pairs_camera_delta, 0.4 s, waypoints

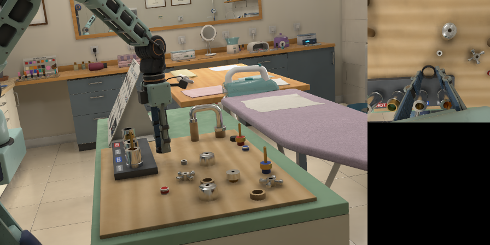R -62 61 1291, 11 96 24, 38 19 -91, 42. Base. Camera 436, -10 -96 -24

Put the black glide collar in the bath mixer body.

position x=-67 y=-57 z=+42 rotation rx=-0.2 ry=-0.1 rz=+0.2 grip=-8 | base forward=+0 left=+0 turn_left=+0.0
